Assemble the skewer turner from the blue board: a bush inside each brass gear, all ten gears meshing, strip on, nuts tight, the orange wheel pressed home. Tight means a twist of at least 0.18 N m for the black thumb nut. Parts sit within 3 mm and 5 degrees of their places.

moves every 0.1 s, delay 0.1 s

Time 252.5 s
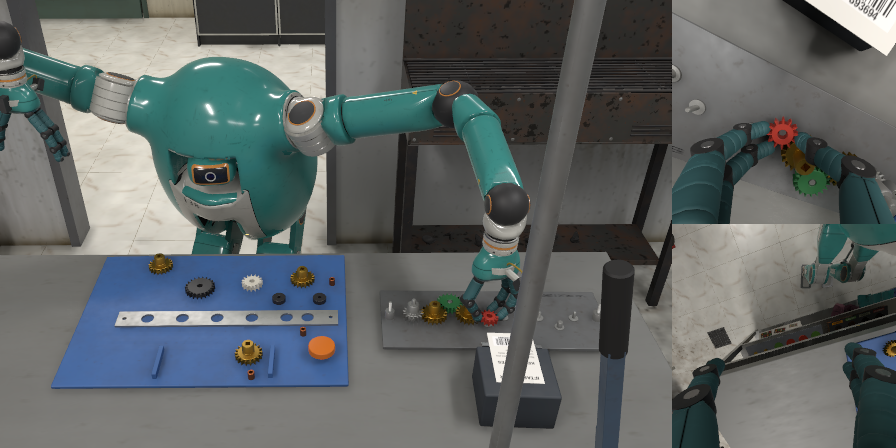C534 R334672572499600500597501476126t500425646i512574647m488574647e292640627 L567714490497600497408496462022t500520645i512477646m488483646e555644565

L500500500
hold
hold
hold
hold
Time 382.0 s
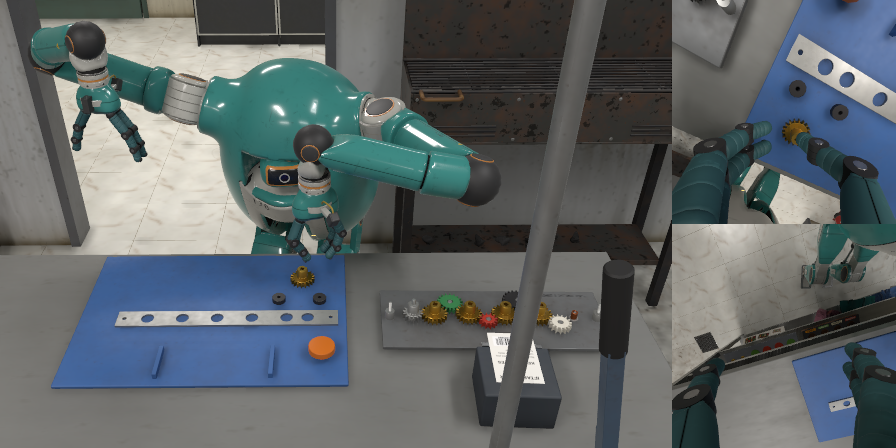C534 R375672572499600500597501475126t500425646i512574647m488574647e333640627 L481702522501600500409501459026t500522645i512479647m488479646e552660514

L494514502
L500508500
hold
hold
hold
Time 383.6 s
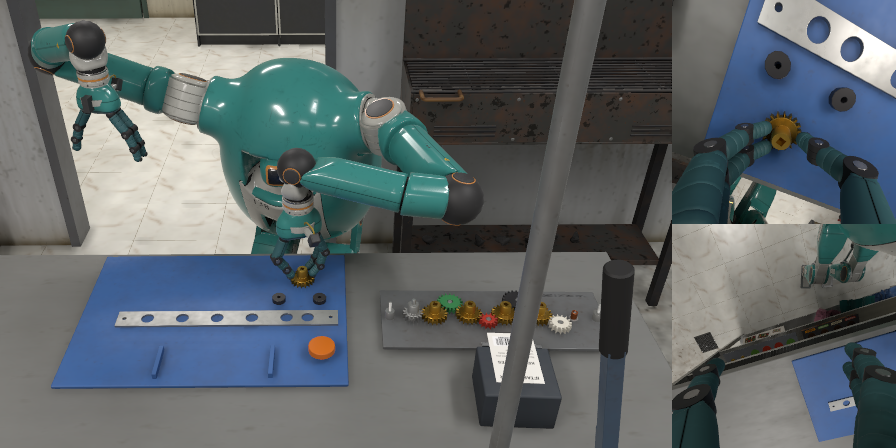C534 R375672572499600500597501475126t500425646i512574647m488574647e333641627 L478714523500600499409500459026t500522645i512479647m488479646e551667514

hold
Lt500496500i500505500m500507500
Lm500509500
Lt500496500i500505500m500504500
Lt500496500i500505500m500505500
Lt500496500i500505500m500499500
Lt500498500i500501500
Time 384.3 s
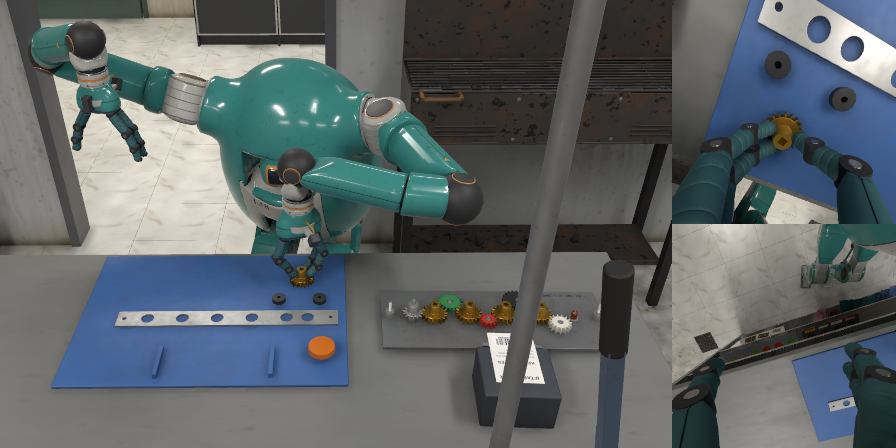C534 R375672572499600500597501475126t500425646i512574647m488574647e333641627 L478714523500600499409500459015t500517646i512484647m488485647e551667514

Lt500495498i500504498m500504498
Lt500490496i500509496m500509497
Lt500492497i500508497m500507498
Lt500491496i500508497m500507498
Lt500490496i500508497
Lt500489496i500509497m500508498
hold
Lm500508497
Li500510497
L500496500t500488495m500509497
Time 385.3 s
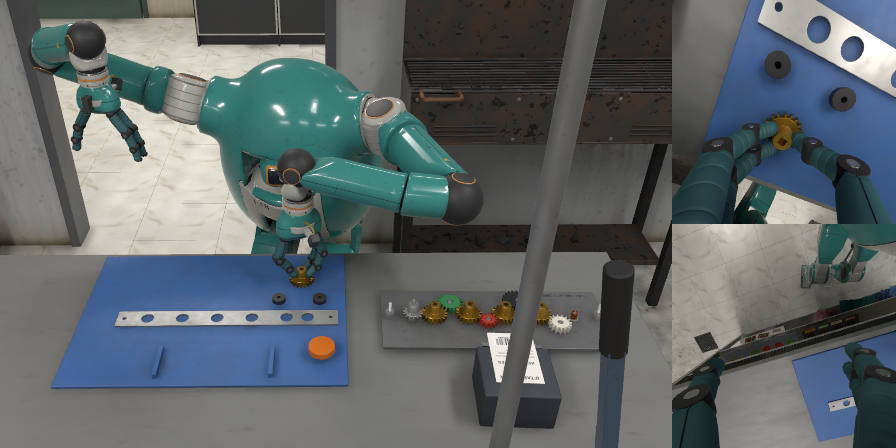C534 R375672572499600500597501475126t500425646i512574647m488574647e333641627 L478714522500600500409500459012t500516645i512485646m488487646e551667514

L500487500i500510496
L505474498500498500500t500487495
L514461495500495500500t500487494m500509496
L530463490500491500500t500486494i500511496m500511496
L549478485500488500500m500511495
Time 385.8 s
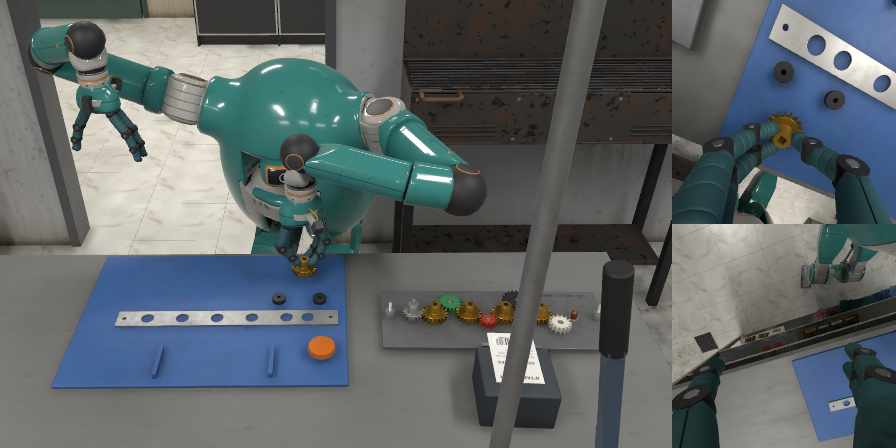C534 R375672572499600500597501475126t500425646i512574647m488574647e333640627 L482702521500600499411500455011t500515645i512486646m488487646e557659517

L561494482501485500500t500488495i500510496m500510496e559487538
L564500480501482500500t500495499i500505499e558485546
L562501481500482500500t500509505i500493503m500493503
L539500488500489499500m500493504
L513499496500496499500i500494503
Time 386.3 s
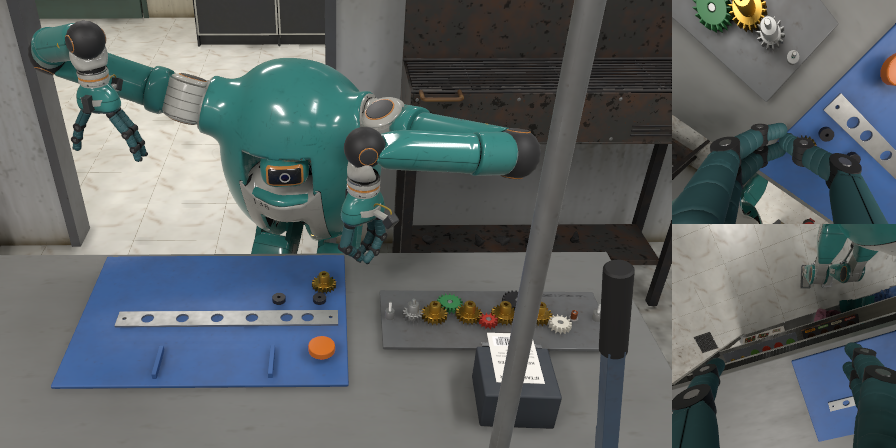C534 R375672572499600500597501475126t500425646i512574647m488574647e333641627 L514698511499600500428500431000t500507643i512493645m488493644e584652538

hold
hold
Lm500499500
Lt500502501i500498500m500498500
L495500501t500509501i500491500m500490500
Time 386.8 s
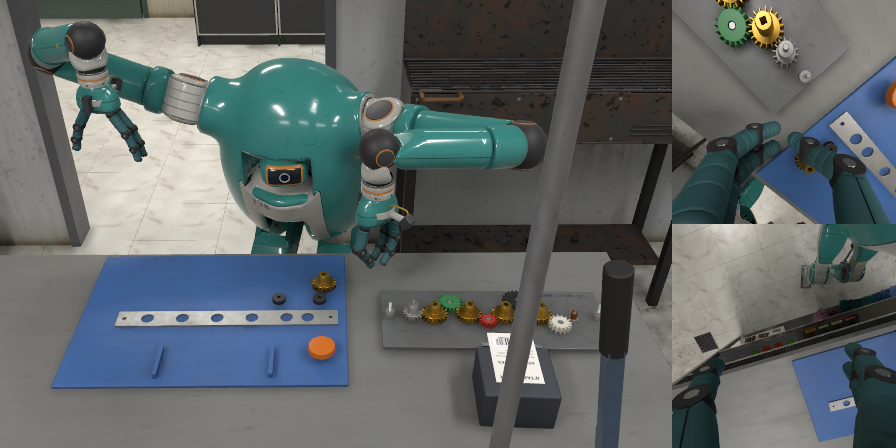C534 R375672572499600500597501475126t500425646i512574647m488574647e333641627 L515698511500600500428500430007t500513645i512488647m488489647e584652538

L488501503t500509500
L475502507
L462503510500499500500
L455504512
L455504512500499500500
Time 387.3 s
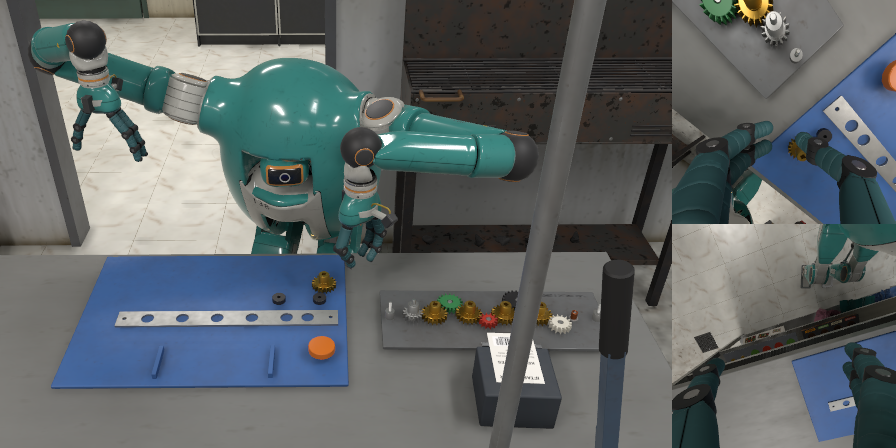C534 R375672572499600500597501475126t500425646i512574647m488574647e333640627 L502699515500600500429500430025t500522645i512480647m488479647e572656526

L465506510
L479508506500499501500
L491506503
hold
L500501500
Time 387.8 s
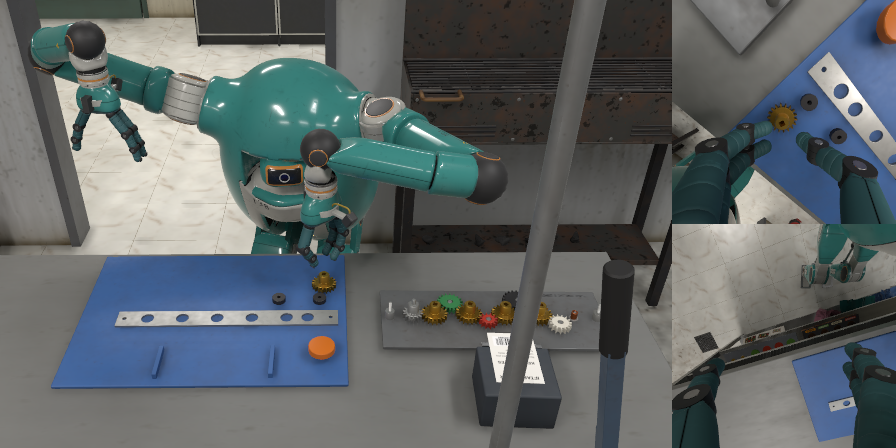C534 R375672572499600500597501475126t500425646i512574647m488574647e333640627 L489702518500600500430500429025t500522645i512480647m488479647e562659519

Le500497501
hold
hold
hold
L501506500
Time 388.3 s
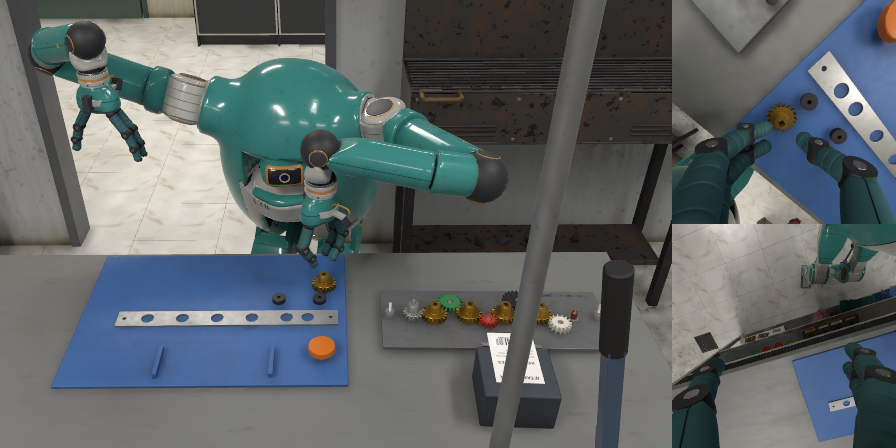C534 R375672572499600500597501475126t500425646i512574647m488574647e333641627 L489702518500600500430500429025t500522645i512479647m488479647e562658520

L501512500
L501517500
L500518500
L500517500
L500514500
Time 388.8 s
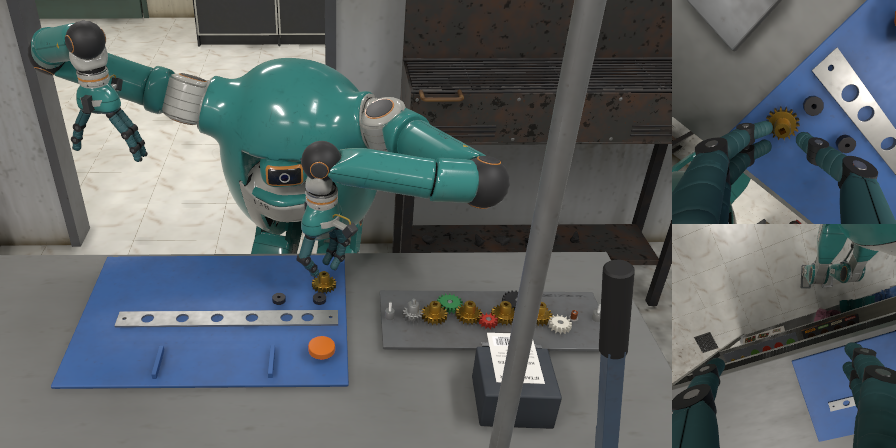C534 R375672572499600500597501475126t500425646i512574647m488574647e333641627 L489710518500600500430500429025t500522645i512479647m488479647e563663520

L500510501
L500506500
L500503500
hold
hold
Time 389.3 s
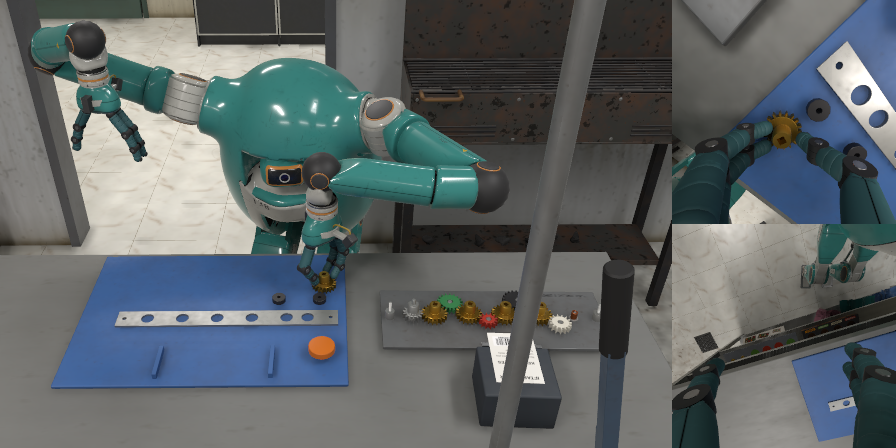C534 R375672572499600500597501475126t500425646i512574647m488574647e333641627 L489714518500600500430500429025t500522645i512479647m488479647e564664520

hold
Lt500495500i500506500m500506500
hold
Lt500495500i500506500m500506500
Lt500495500i500502499m500506499
Lt500499500i500502499m500502499
Lt500495498i500506498m500504498
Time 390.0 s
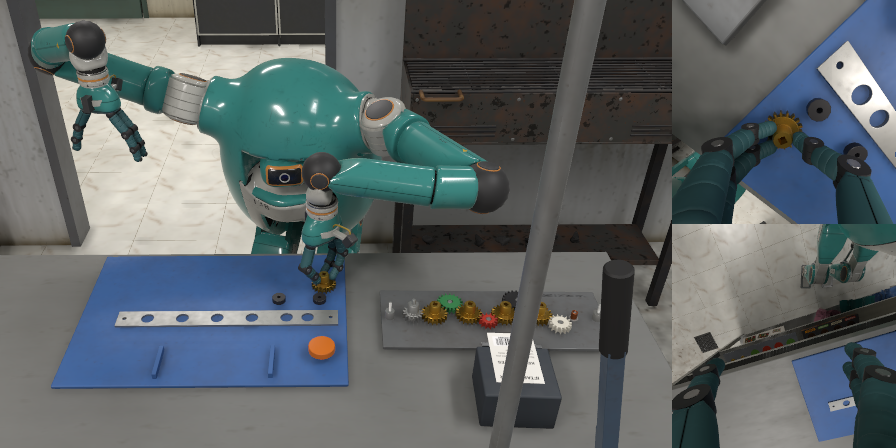C534 R375672572499600500597501475126t500425646i512574647m488574647e333641627 L489714518500600500430500429015t500517646i512484647m488486647e564664520

Lt500491496i500510497m500507497
Lt500489495i500510496
Li500510497m500507498
L500500500
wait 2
L500491500
L502481499
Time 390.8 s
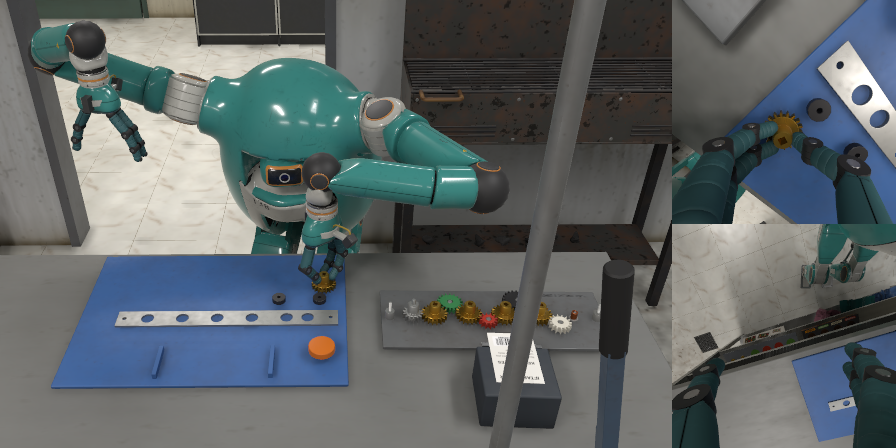C534 R375672572499600500597501475126t500425646i512574647m488574647e333641627 L489713518500600500430500429012t500516645i512485647m488487646e564664520

L510467497499497500500
L522459495500493499500
L542470491500489500500t500488495i500512495m500508497
L559487488500487500500t500487495i500513495m500509497e550480545
L567497487500486500500t500485494i500514494m500510496
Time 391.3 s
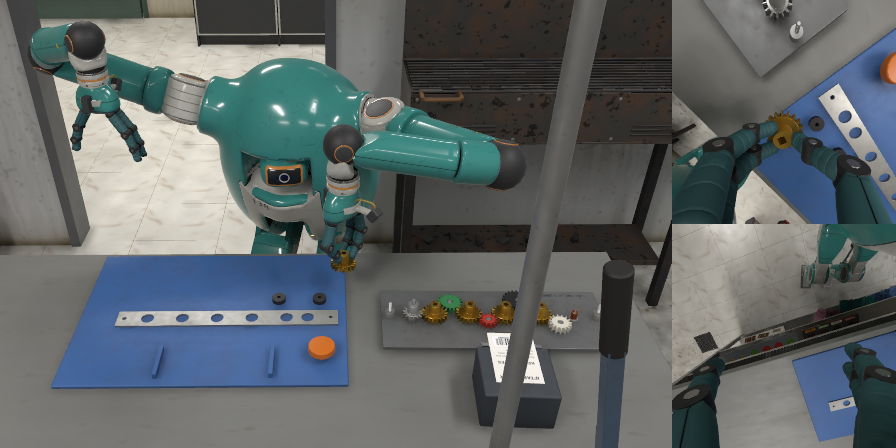C534 R375672572499600500597501475126t500425646i512574647m488574647e333640627 L506698514500600500441500419012t500515645i512485647m488488646e578654532

L567499486500484500500
L566500486501484500500
L567499485500484499500
L566500486500484499500
L567499485500484499500
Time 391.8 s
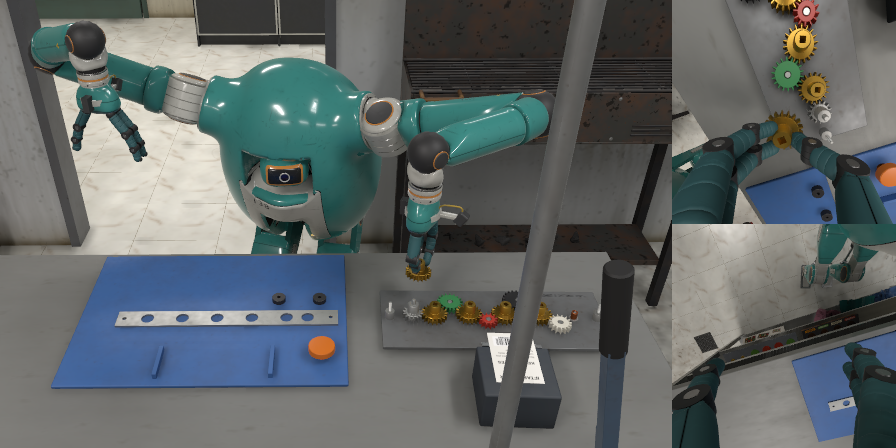C534 R375672572499600500597501475126t500425646i512574647m488574647e333640627 L543698507500600500467500406011t500515645i512485647m488488646e595642561

L567499485500484500500e506487532
L566499486499484500500
L566499486499484499500
L567500485500485499500
L567500485500485499500
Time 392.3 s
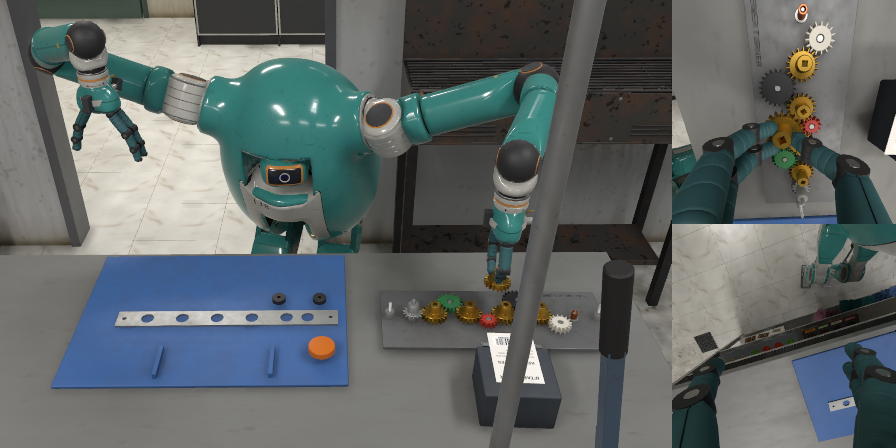C534 R375672572499600500597501475126t500425646i512574647m488574647e333640627 L579698499499600500496500400011t500515645i512485647m488488646e596637573

L567501485500486499500
L561506486500489499500
L552513488500492499500
L530518493499495499500
L510519497
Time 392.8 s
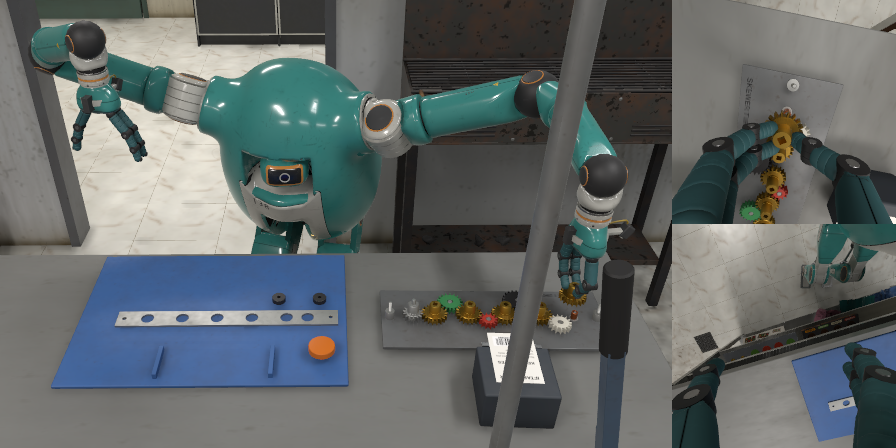C534 R375672572499600500597501475126t500425646i512574647m488574647e333640627 L609703493499600500515500401011t500515645i512485647m488488646e596640568

L499511499
L498504500
hold
hold
hold
hold
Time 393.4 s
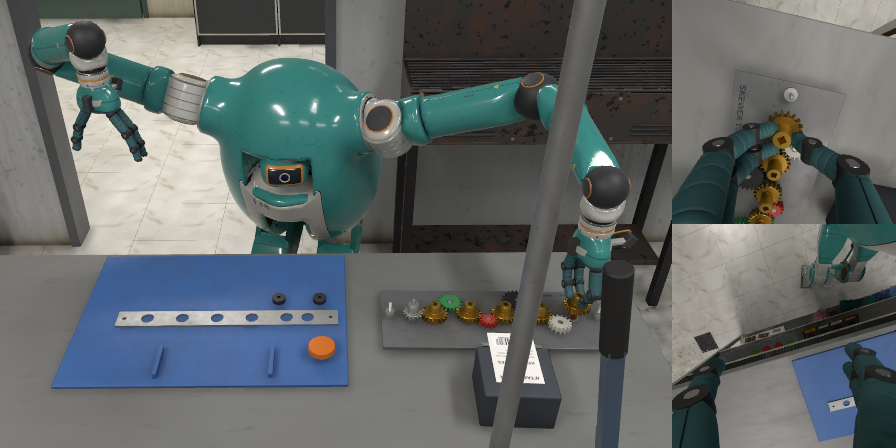C534 R375672572499600500597501475126t500425646i512574647m488574647e333640627 L609706493500600500515500401011t500515645i512485647m488488646e596640567

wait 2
L500500500501500501500
L502501499502500504500
L504503498503499507500
L505504498504499508500
L503504499503500505500
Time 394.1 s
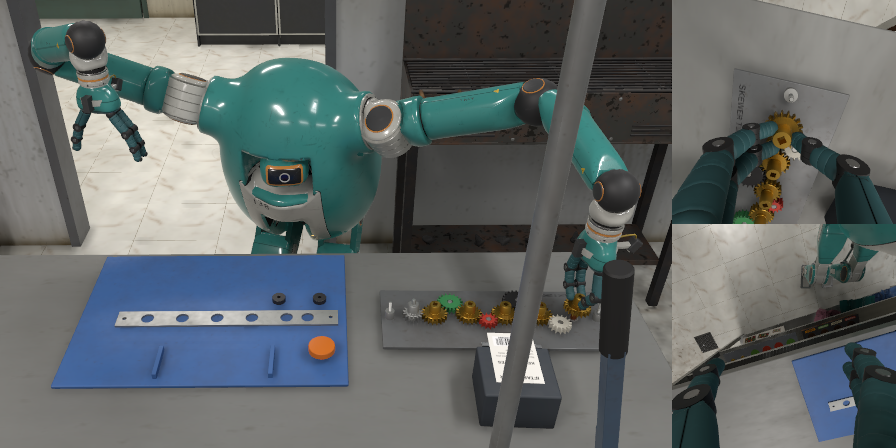C534 R375672572499600500597501475126t500425646i512574647m488574647e333640627 L610707493491600504516505401011t500515645i512485647m488488646e596643563

L500503500501500502500
L498502501t500486494i500515494m500508497
L497501500500500499500
L497503500500500495500
L496504500500500491500
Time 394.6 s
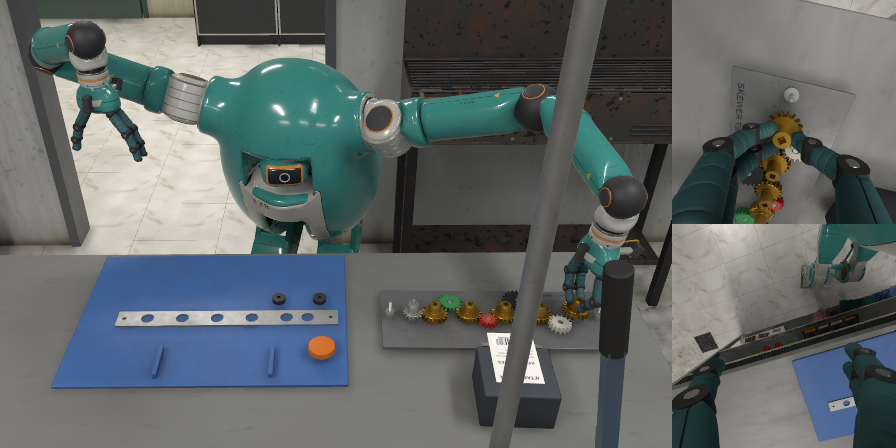C534 R375672572499600500597501475126t500425646i512574647m488574647e333640627 L609709493492600505516506401011t500515645i512485647m488488646e596644563

L497503500499500491500
L498502500500500494500
L500503500
L500505500
L500506501
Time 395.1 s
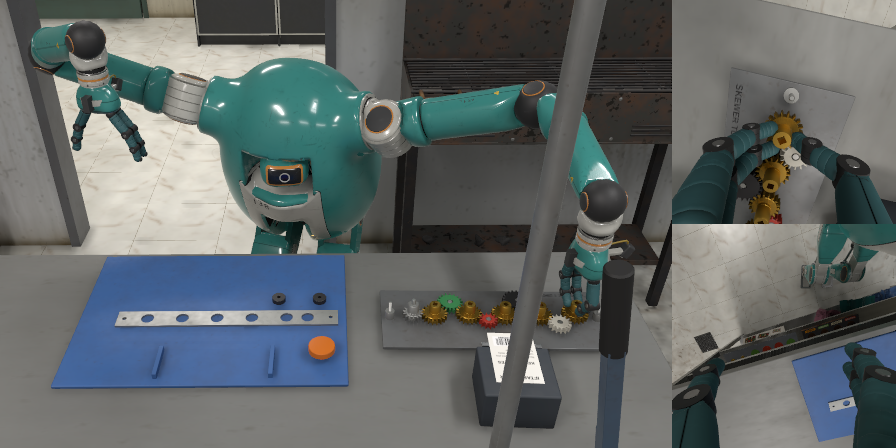C534 R375672572499600500597501475126t500425646i512574647m488574647e333640627 L609711493502600505516505401011t500515645i512485647m488488646e596643564

L499506501
L499505500
L500505500
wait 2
L500502500
L499499500
L499496500
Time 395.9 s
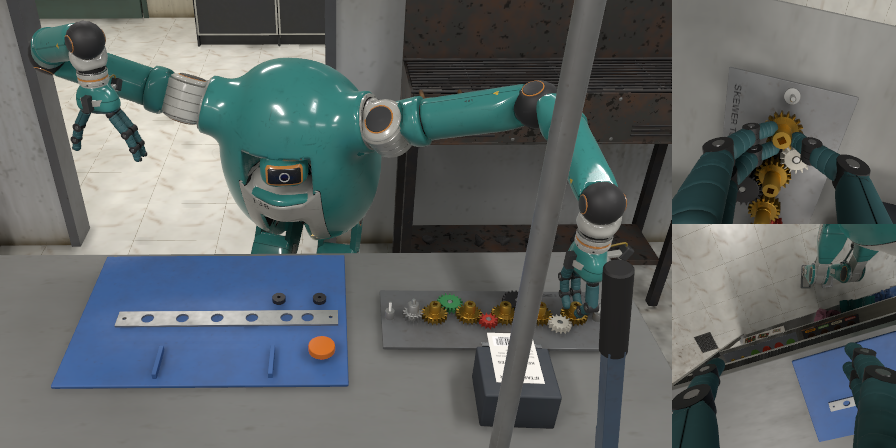C534 R375672572499600500597501475126t500425646i512574647m488574647e333640627 L608712493502600505516505401011t500515645i512485647m488488646e596643564

L499494500
L499495500
hold
hold
hold
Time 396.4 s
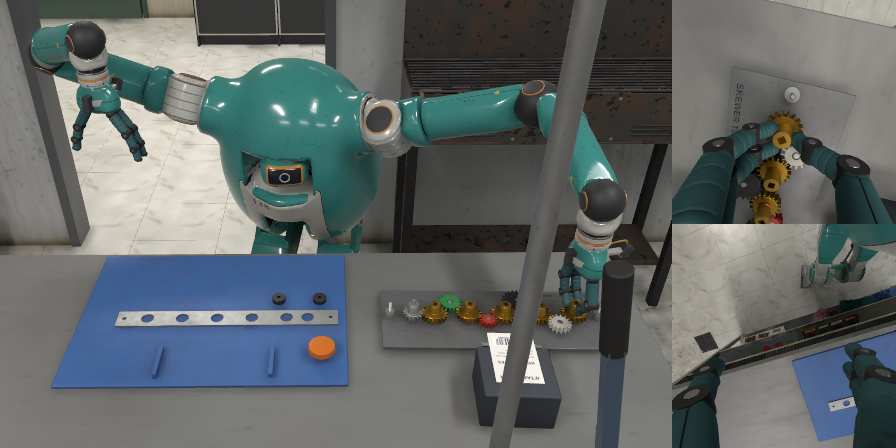C534 R375672572499600500597501475126t500425646i512574647m488574647e333640627 L608711493502600505516505401011t500515645i512485647m488488646e596643564

L500501500
L500504500
L499506500
L499506500
L499505500
hold
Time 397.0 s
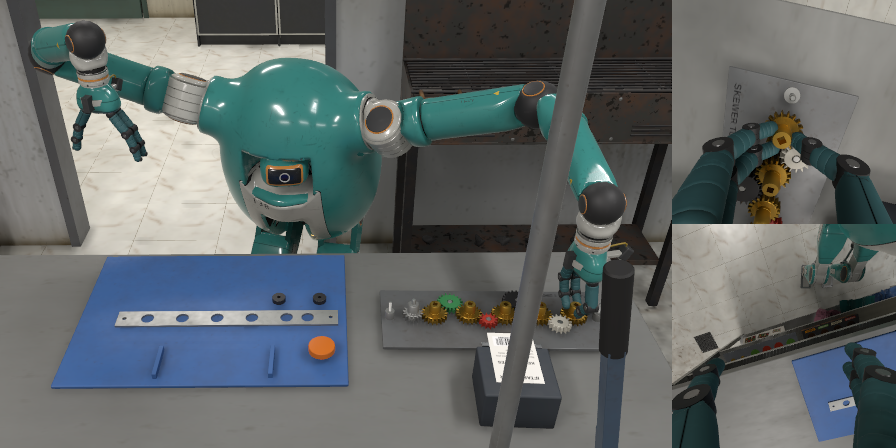C534 R375672572499600500597501475126t500425646i512574647m488574647e333640627 L608712493502600505517504401011t500515645i512485647m488488646e596643564

hold
L500502500
L500499500
L501496499
L501494499i500516493m500507498
hold
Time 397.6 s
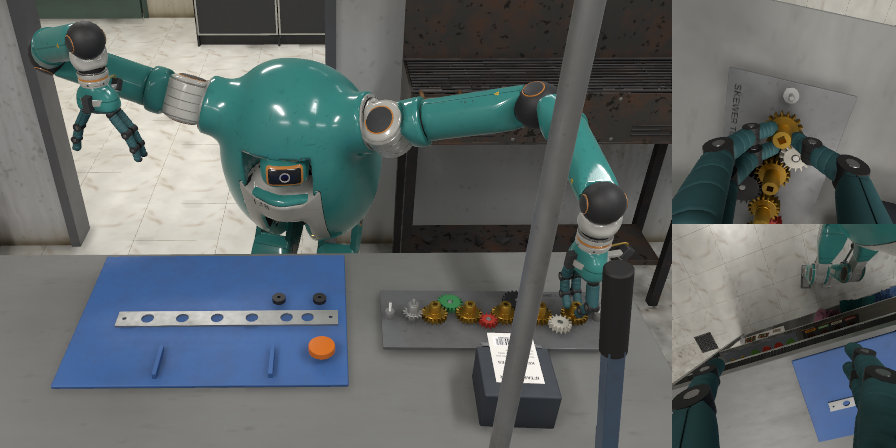C534 R375672572499600500597501475126t500425646i512574647m488574647e333640627 L608711493501600505516505401011t500515645i512485647m488488646e596643563

hold
hold
hold
L500501500
L500504500
L500506500
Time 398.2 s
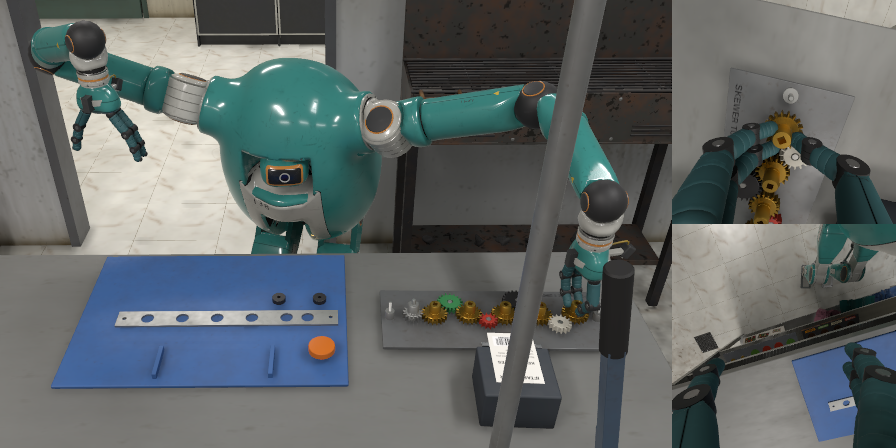C534 R375672572499600500597501475126t500425646i512574647m488574647e333640627 L608711493501600505516505401011t500515645i512485647m488488646e596643563

L500506500
L500505500
hold
L500505500
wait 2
L500502501
L500499501
L500497502
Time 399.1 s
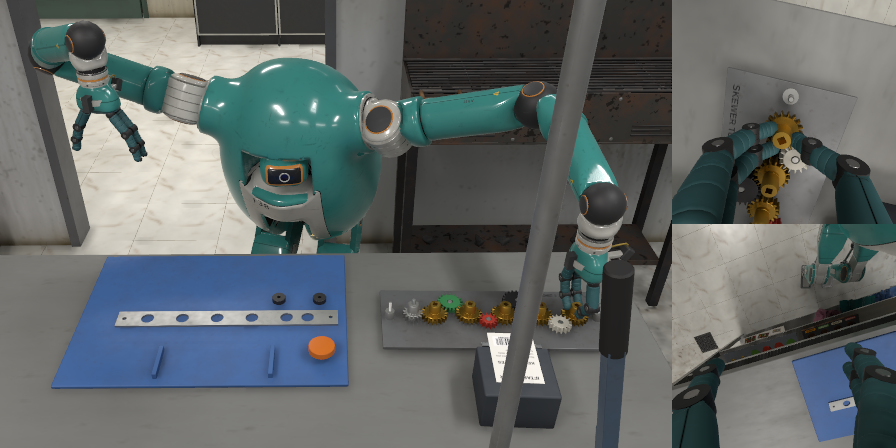C534 R375672572499600500597501475126t500425646i512574647m488574647e333640627 L608712493502600505516504401011t500515645i512485647m488488646e596643563

L500494502
hold
hold
hold
hold
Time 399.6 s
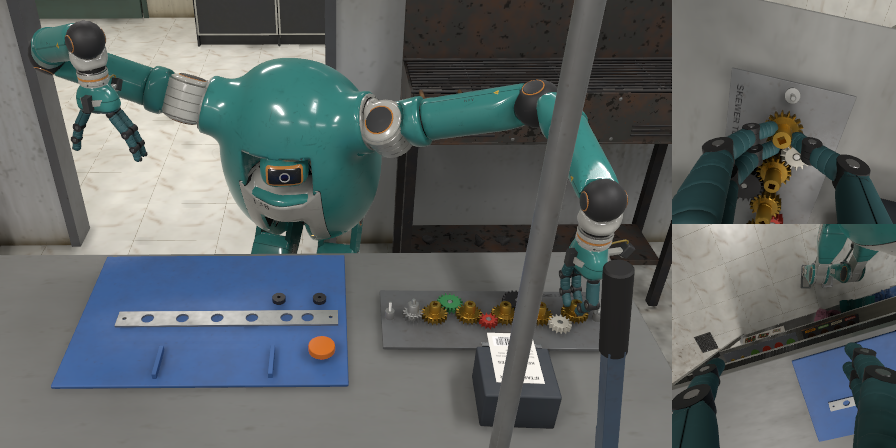C534 R375672572499600500597501475126t500425646i512574647m488574647e333640627 L608711493501600505516504401011t500515645i512485647m488488646e596643564

hold
L500502500
L500504500
L500506501
L500506501
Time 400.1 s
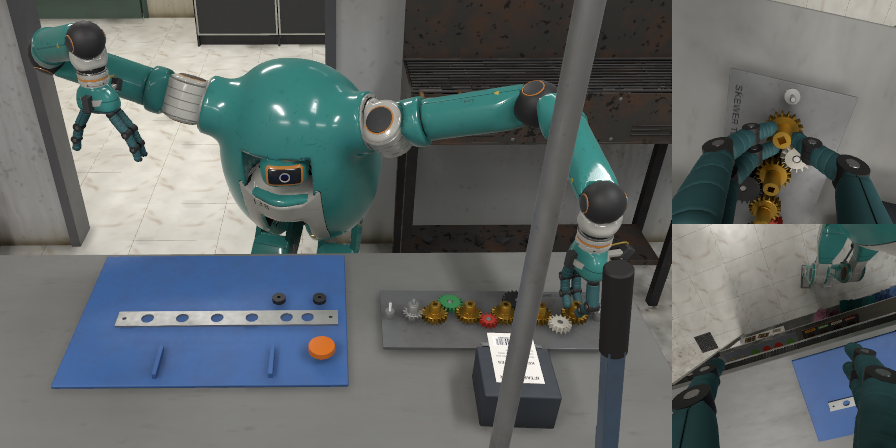C534 R375672572499600500597501475126t500425646i512574647m488574647e333640627 L608712493501600505516504401011t500515645i512485647m488488646e596643564

L500505501
hold
hold
L501500500500500500500
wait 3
L500499500
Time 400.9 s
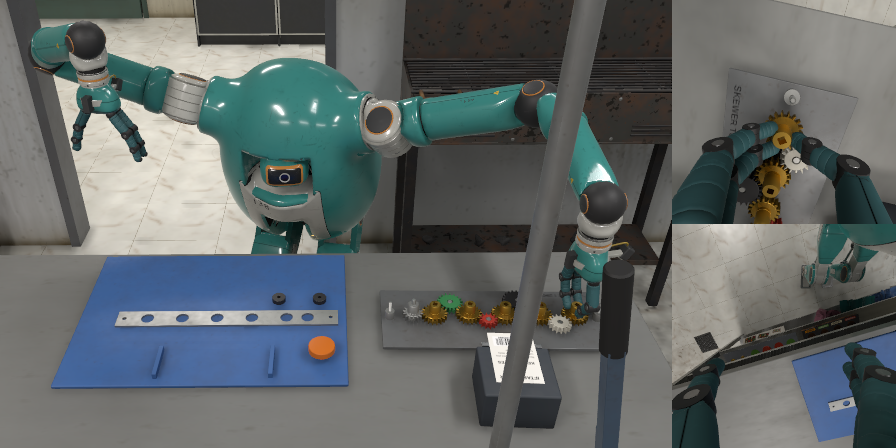C534 R375672572499600500597501475126t500425646i512574647m488574647e333640627 L609712493502600504516504401011t500515645i512485647m488488646e596643564

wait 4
L500500500t500493497i500508497m500504499
Lt500501500i500501500m500501500
Lt500502500i500499500m500499500
Lt500502500i500497500m500497500
Lt500503500i500497500m500496500
hold
Li500498500m500498500
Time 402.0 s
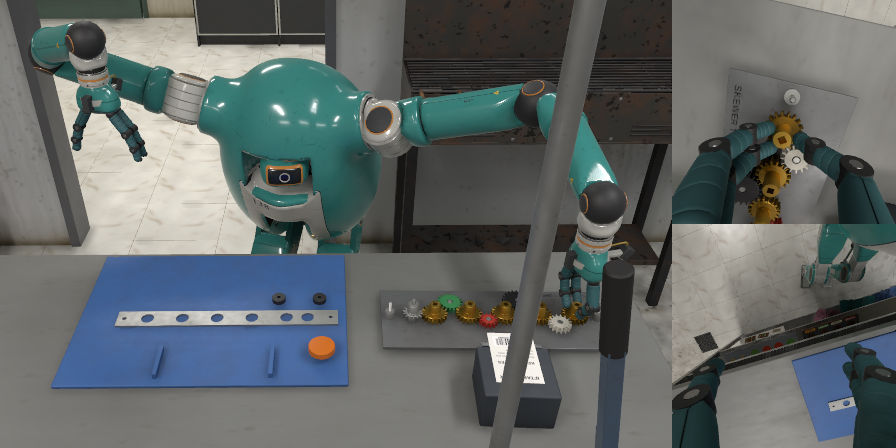C534 R375672572499600500597501475126t500425646i512574647m488574647e333640627 L609712493502600504517504401019t500519645i512481647m488484647e596643564

Lt500499500m500496500
L500496500t500500501
L499488501498500501500t500501500
L499481501497500501500
L500476501497500501500t500501500
L500481500498500501500
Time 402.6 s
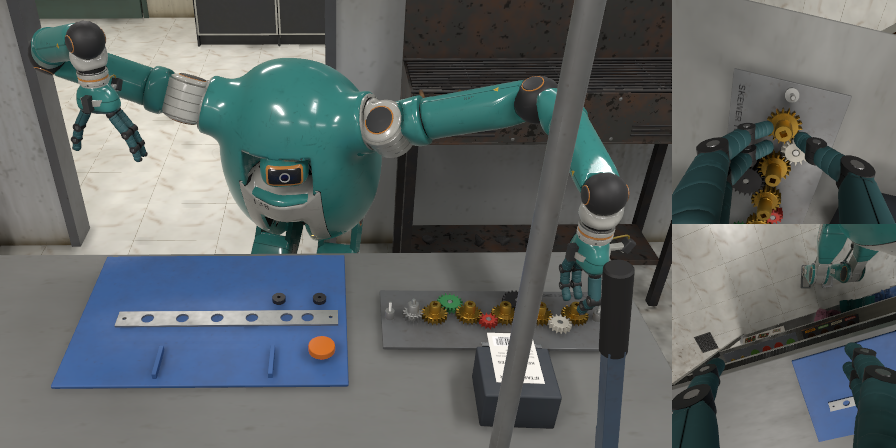C534 R375672572499600500597501475126t500425646i512574647m488574647e333640627 L608706493501600501516501401022t500520645i512480647m488481647e596640567

L501490500
hold
hold
hold
Lt500503501i500497501m500497501
Lt500516505i500484504m500484504
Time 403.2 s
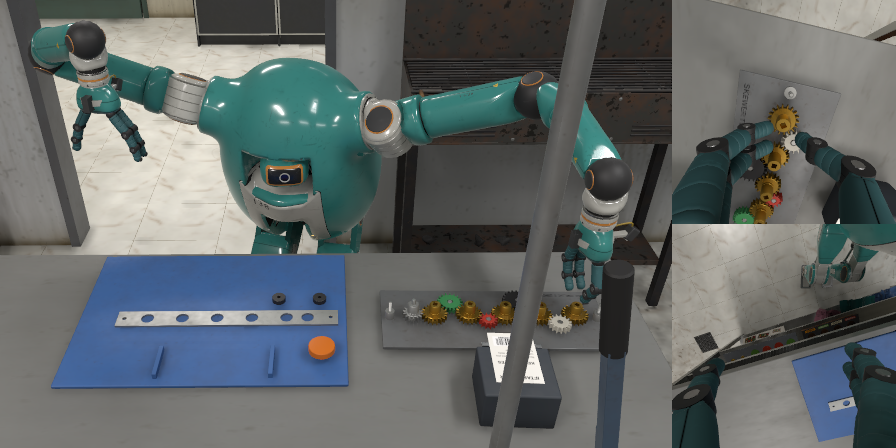C534 R375672572499600500597501475126t500425646i512574647m488574647e333640627 L609702493500600500516500401023t500521646i512480647m488480647e596640567

Lt500535505i500465504m500466504
Lt500544501i500458500m500453500
Lt500538496i500461496m500463497
Li500475495m500475495
Lt500512496
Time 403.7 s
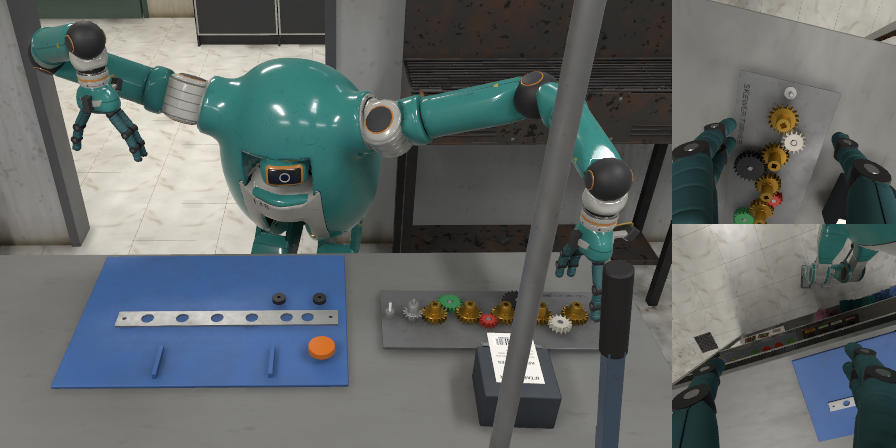C534 R375672572499600500597501475126t500425646i512574647m488574647e333640627 L609702493500600500516500401121t500570647i512431648m488432648e596640567

hold
hold
hold
L492500500t500491500i500508500m500508500
L482500500500501500500t500488500i500512500m500512500
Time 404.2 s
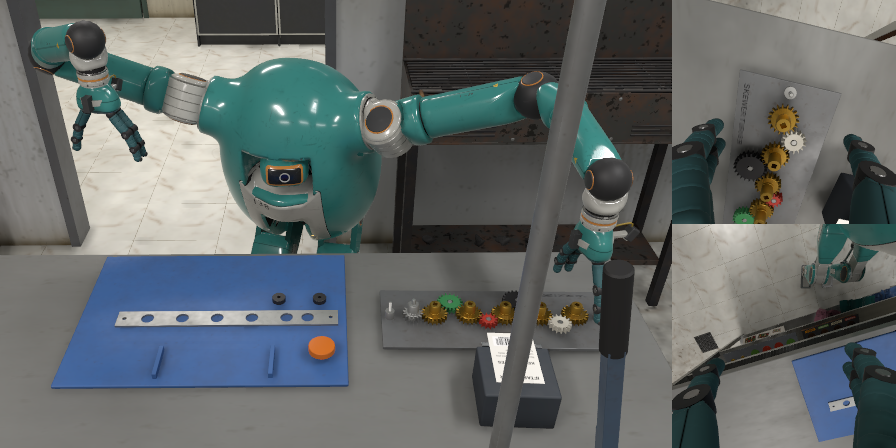C534 R375672572499600500597501475126t500425646i512574647m488574647e333640627 L607702493500600500516500401126t500573646i512428647m488428647e596640567

L468500500500504500500t500488500i500511500m500511500
L455500500500508500500t500491499i500510499m500510499
L446500501500516500500t500493500i500510500m500511500
L442500501500524500500t500494500i500511500m500511500
L441500500500531501500t500494500i500512500m500512500
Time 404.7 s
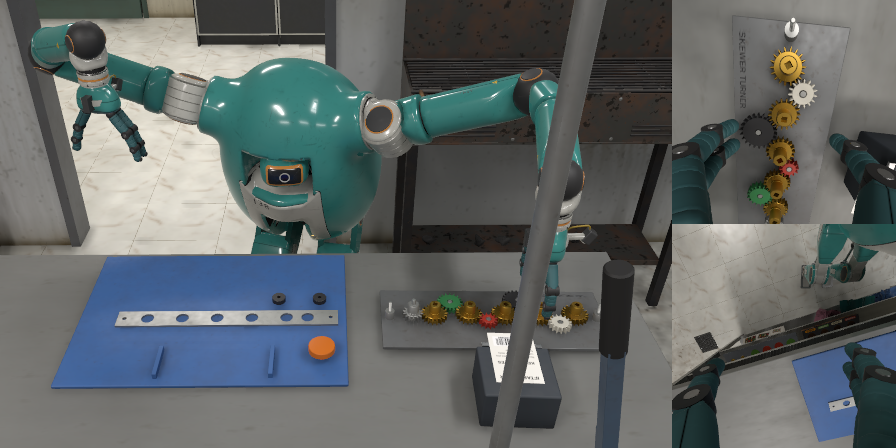C534 R375672572499600500597501475126t500425646i512574647m488574647e333640627 L583702493501600500493500400094t500558646i512446647m488447647e595639567

L441500500500536501500t500494500i500511498m500512497
L441500501500540501500t500493500i500511493m500511493
L442500501500541500500t500492500i500512487m500513486
L442500500500542500500t500491498i500511486m500510487
L442500500501541500500t500491494i500504493m500504493e489519466
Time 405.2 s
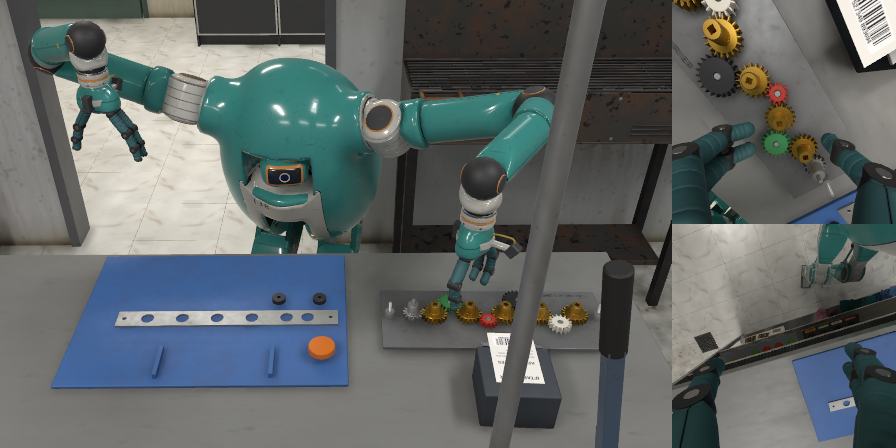C534 R375672572499600500597501475126t500425646i512574647m488574647e333640627 L551702493501600499428500431063t500547645i512466635m488467635e593647556

L441500500501541500500t500491490i500502495m500501496e484520462
L442499500500541500500t500490487
L442501500500541501500t500496493
L442500500500541501500t500498495
L441500500500541500500t500499497
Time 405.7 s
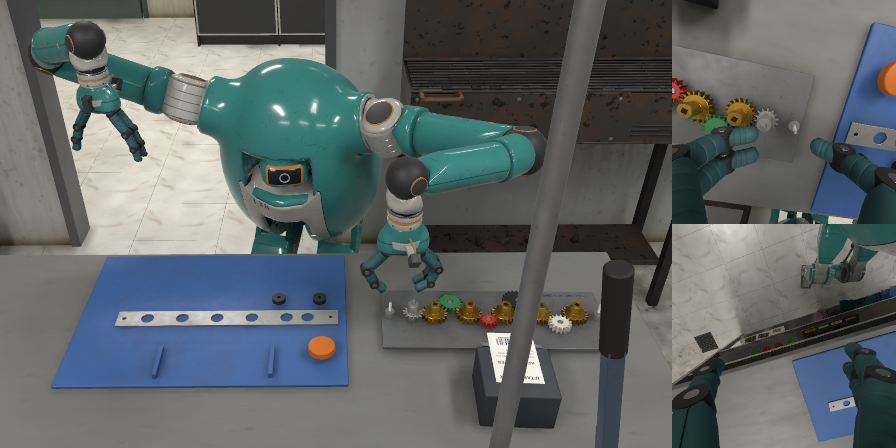C534 R375672572499600500597501475126t500425646i512574647m488574647e333641627 L519702493500600500400500501050t500536633i512468630m488468631e581658534

L442500500500541500500t500498501i500501500m500502500
L442500500500541500500t500497502i500504499m500504499e455509466
L442500500500541500500t500499499i500500501m500500499e454499471
L442500500500541500500i500499500m500499500e453498475
L441500501500542500500e452495479
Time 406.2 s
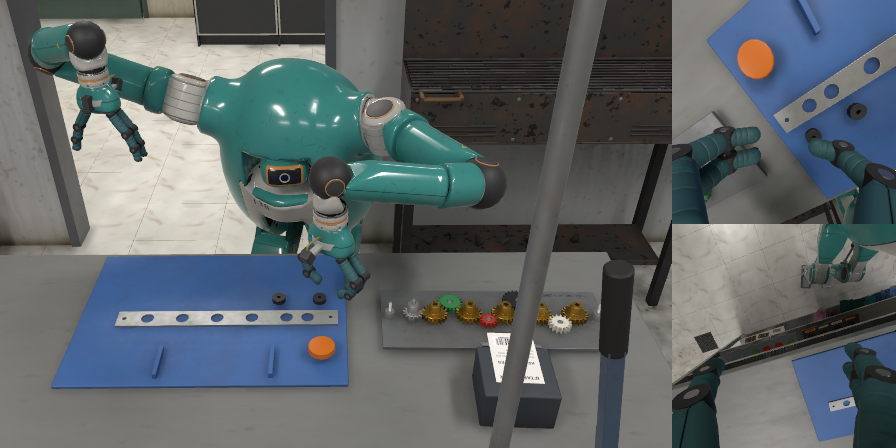C534 R375672572499600500597501475126t500425646i512574647m488574647e333641627 L488702493501600500430500571047t500533631i512469631m488469630e556661516

L442500500500540501500e450492483
L442500499500538501500t500500499e448495486
L442500500499534501500
L443501500499528500500
L446505500499520500500
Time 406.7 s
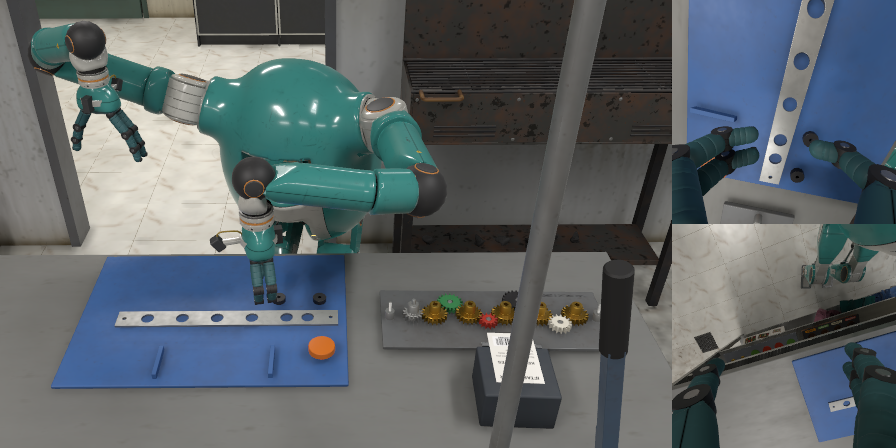C534 R375672572499600500597501475126t500425646i512574647m488574647e333641627 L456702493501600500488500599048t500533629i512468630m488468631e527659509

L455512500499512501500
L474516500
L492516500
L500511500500500500500
hold
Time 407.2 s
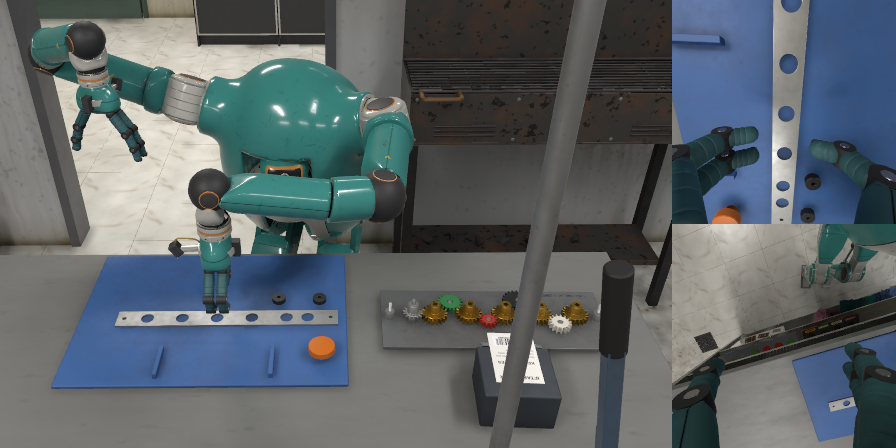C534 R375672572499600500597501475126t500425646i512574647m488574647e333641627 L443709494500600500499500600048t500533629i512468630m488468631e516663509

hold
hold
hold
L500506500
L501512501
L501517502500499500500
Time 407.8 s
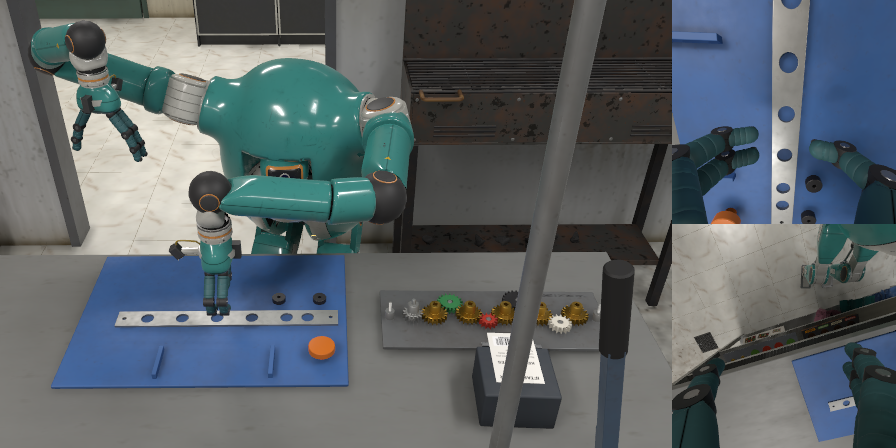C534 R375672572499600500597501475126t500425646i512574647m488574647e333641627 L444711494500600500499500600048t500533629i512468630m488468631e516664509

L501518501
L500517501
L500514501
L500510501
L500507500
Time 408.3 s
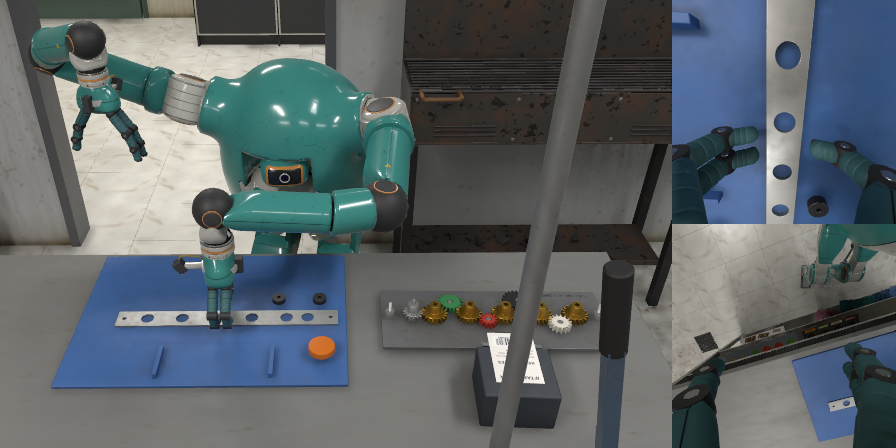C534 R375672572499600500597501475126t500425646i512574647m488574647e333641627 L444720494500600500498500600048t500533629i512468630m488468631e517668509

hold
hold
hold
L500501500
L500503500
L500506500
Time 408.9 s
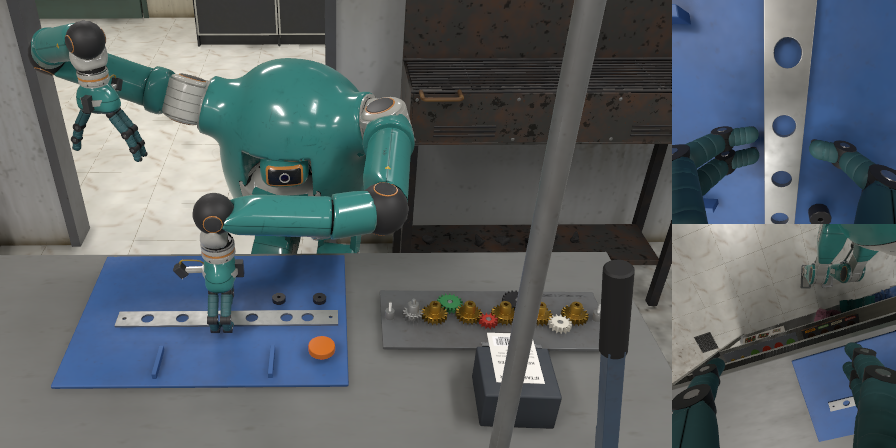C534 R375672572499600500597501475126t500425646i512574647m488574647e333641627 L444721494500600500498500600048t500533629i512468630m488468631e517669509

L500506500
L500505500
L500500500
Lt500500501
hold
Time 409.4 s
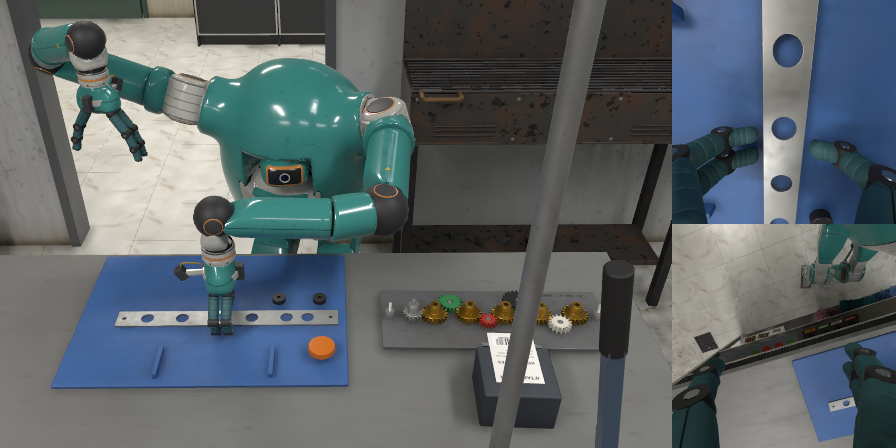C534 R375672572499600500597501475126t500425646i512574647m488574647e333641627 L444722494500600500498500600048t500533629i512468630m488468630e517670509

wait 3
Lt500496500i500505500m500505500
hold
Lm500505500
Lt500494500i500505500m500505500
Li500505500m500505500
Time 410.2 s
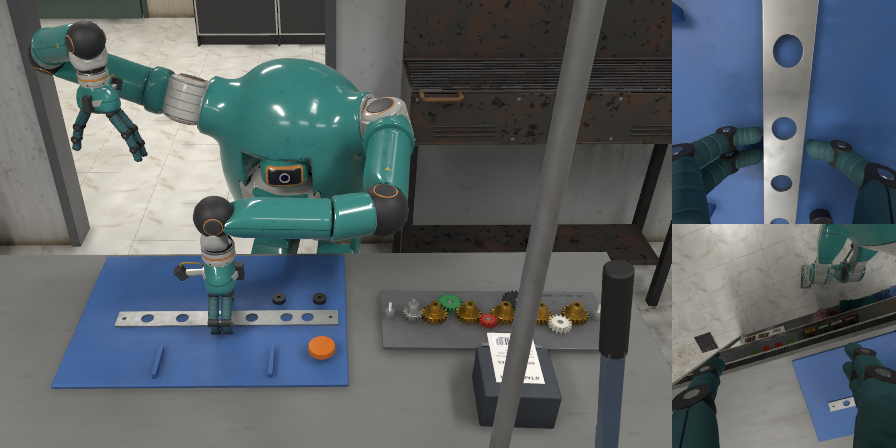C534 R375672572499600500597501475126t500425646i512574647m488574647e333641627 L444722494500600500498500600039t500529629i512472630m488473630e517670509

Lm500500501
Lt500501500i500501500m500501500
Lt500499498i500502499m500503498
Lt500498498i500503499m500504498
L500501500t500497499m500504499
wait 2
Lt500496506i500509504m500509504
Lt500489505
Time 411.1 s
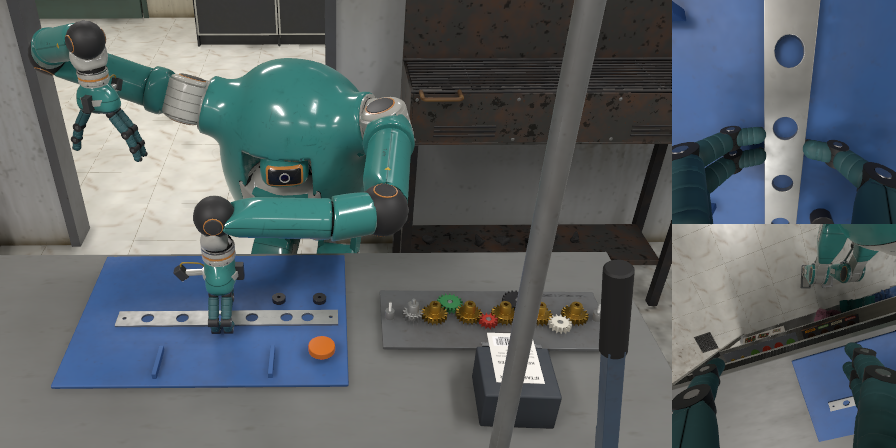C534 R375672572499600500597501475126t500425646i512574647m488574647e333641627 L444722494500600500498500600034t500527629i512475630m488475630e517669509

Lt500489503
Lt500488499i500508499m500509499
Lt500489498i500510497m500510497
Lm500511497
Lt500488497
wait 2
L500506500501500500500
L500503500
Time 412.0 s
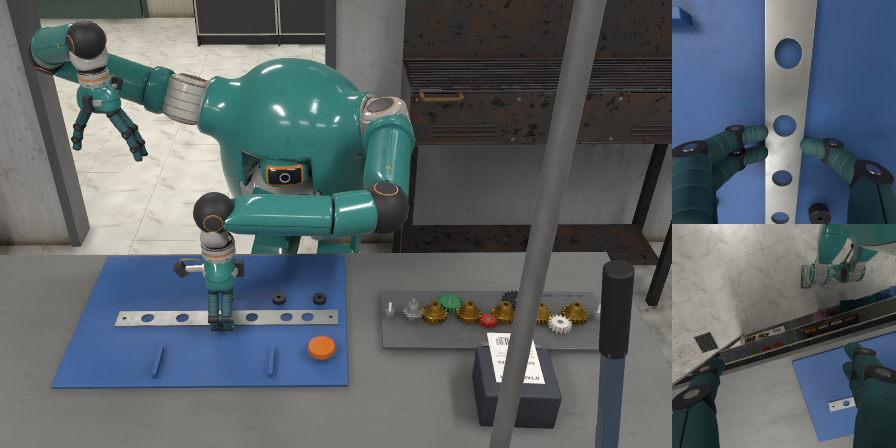C534 R375672573499600500597501475126t500425646i512574647m488574647e333641627 L444720494500600500498500600031t500525635i512476636m488476636e517669509

L500498500
L500493499
L500486499
L500482500
L500483500
